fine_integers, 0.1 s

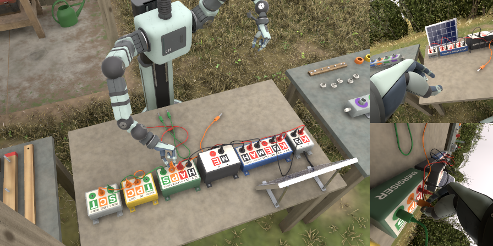R 619 -328 122, 74 -18 -64, 25 97 1, 6, tips 14 24 105, 13 48 105, 6 38 53, -9 36 46. L 346 373 254, 6 -54 -84, -99 -12 0, 14, tips 13 -21 104, 13 -58 105, 5 -37 62, -8 -34 56. Base. Camera 1137 -600 1238, -49 32 -81, 55 83 0
61919,-32819,12211,2958,22551,-1177,585,1401,2450,10471,1337,4770,10539,567,3818,5295,-883,3602,4628,34649,37328,25432,20149,-17894,5985,1421,1257,-2072,10436,1273,-5825,10509,533,-3681,6241,-840,-3356,5558,0,0,0

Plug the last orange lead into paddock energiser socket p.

61973,-32882,11815,3087,22638,-915,0,1494,3681,10092,1552,3517,10080,566,3817,5305,-884,3605,4621,34675,37315,25426,20138,-17884,5998,1427,1304,-2039,10444,1260,-5793,10503,529,-3683,6217,-842,-3363,5536,3,17,-2
